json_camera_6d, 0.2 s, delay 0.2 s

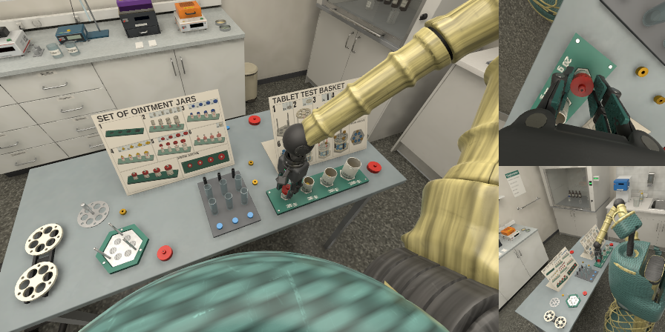R 134 74 779, 1 63 78, -65 -59 48, 36. Base. Head -20 51. Camera 1602, 0 -63 -78
{"arm": {"position": [0.134, 0.074, 0.779], "rotation": [-0.764, 0.507, -0.400, -0.645, -0.593, 0.482], "gripper": 0.036}, "base": [0.000, 0.000, 0.000], "head": [-0.343, 0.895]}

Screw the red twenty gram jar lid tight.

{"arm": {"position": [0.133, 0.076, 0.780], "rotation": [-0.992, -0.097, 0.077, 0.124, -0.775, 0.620], "gripper": 0.026}, "base": [0.000, 0.000, 0.000], "head": [-0.343, 0.895]}
